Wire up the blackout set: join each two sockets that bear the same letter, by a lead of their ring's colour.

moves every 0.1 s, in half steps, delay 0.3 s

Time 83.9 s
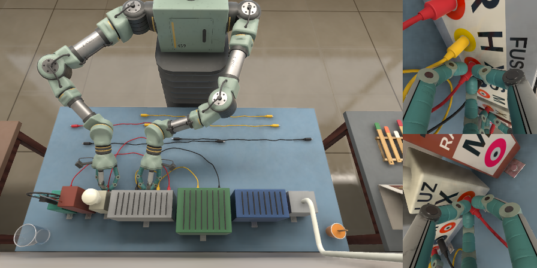C564 R405736305499561421500579561009t500492644i513504646m485506647e367666400 L447736305482557420523423440016t500516646i514493646m485493646e522678371

Rt500495502i501502501m500501501 Li503498501
Lm501501500
R502496505i500501501m501500500 L502498505
R502494514 L502496514
R503490528t500499500 L503490528501500498500i501500501
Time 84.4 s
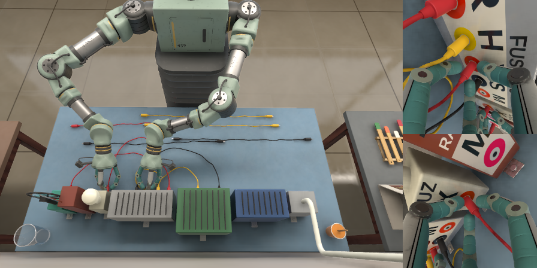C564 R405736305499561421500579561023t500481646i517509646m482510647e367666400 L447736305481557420523424440025t500520647i518489647m482489647e522678371

R502482543503500499500 L503482546502502496500
R498474558504504500500 L513474559504502491500
R489468567509514500500 L532470570507496484500i500501500
R477468573512528499500e484474521 L559468573513484477500i499501499
R466470570514542498500 L583470573516468474500i498501499e510472492
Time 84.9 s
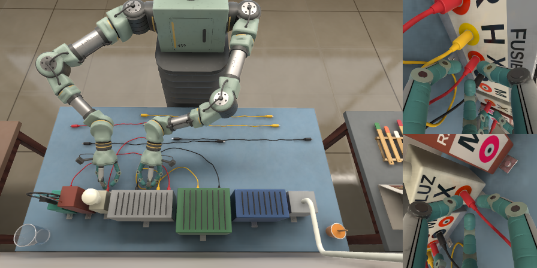C564 R405734311499562422501578562023t500480646i517510647m483509646e364665404 L448735311482559421521424439025t500520647i519489648m483490647e524677370

R458474567514554498500 L600474570518456475500e503470493
R456478561512560497500 L609476565518446480500
R456482557510562498500 L610480562518440484500
R460486554508562497500 L609484559517436488500
R462488553505560498500 L604488556513434491500
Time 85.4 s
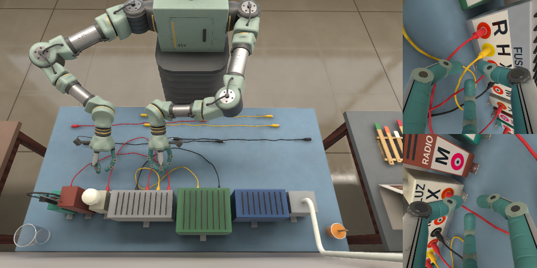C564 R397729326478569431522572566024t500480646i517510647m483509646e361660408 L465729327509568427523428435024t500520647i517490647m483490647e528671368

R466490550503560497500 L598490554510432493500
R469492549503558499500 L591492551506430496500
R472494547503558499500 L585494550504430500500
R475498546502558501500 L579498549502430501500
R479500545500556500500 L574502549502430501500
